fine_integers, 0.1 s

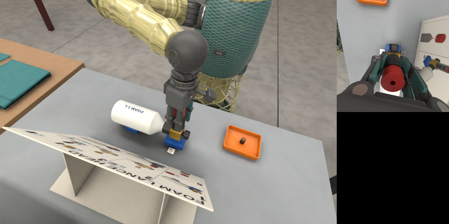R 772 -53 129, 0 -1 -100, 97 -24 0, 39. Camera 1109 20 563, -62 -20 -76, -34 94 4
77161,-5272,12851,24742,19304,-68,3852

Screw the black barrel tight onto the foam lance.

77088,-5274,12833,28563,13145,36,11
